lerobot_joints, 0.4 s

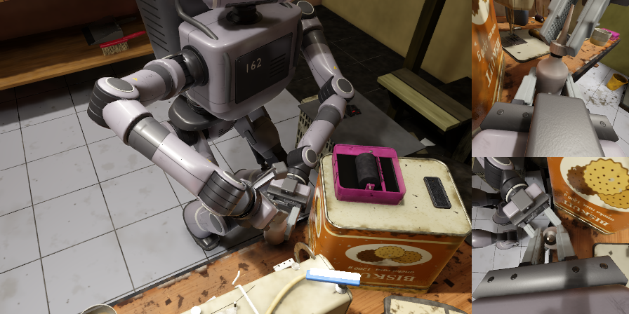R joints -49 127 37 77 -22 71 -85, 498 -312 869, 5 64 -77, 100 -9 0, 24. L joints 65 -17 -83 57 -164 10 -133, 498 -307 802, 42 -89 -15, -90 -43 0, 47. Torso joints 184. Camera 816 -703 1530, -53 47 -71, 67 75 -1
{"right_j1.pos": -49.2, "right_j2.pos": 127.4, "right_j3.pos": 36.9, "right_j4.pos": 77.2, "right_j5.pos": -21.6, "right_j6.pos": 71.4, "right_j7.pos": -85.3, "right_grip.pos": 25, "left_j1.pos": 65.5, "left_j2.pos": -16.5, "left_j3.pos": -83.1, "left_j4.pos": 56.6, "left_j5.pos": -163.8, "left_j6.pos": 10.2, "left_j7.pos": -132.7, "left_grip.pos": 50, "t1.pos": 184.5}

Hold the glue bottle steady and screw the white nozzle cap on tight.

{"right_j1.pos": -49.9, "right_j2.pos": 127.4, "right_j3.pos": 36.9, "right_j4.pos": 77.3, "right_j5.pos": -21.6, "right_j6.pos": 70.8, "right_j7.pos": -85.8, "right_grip.pos": 18, "left_j1.pos": 65.6, "left_j2.pos": -16.6, "left_j3.pos": -83.4, "left_j4.pos": 56.5, "left_j5.pos": -163.5, "left_j6.pos": 10.2, "left_j7.pos": -132.6, "left_grip.pos": 41, "t1.pos": 184.4}
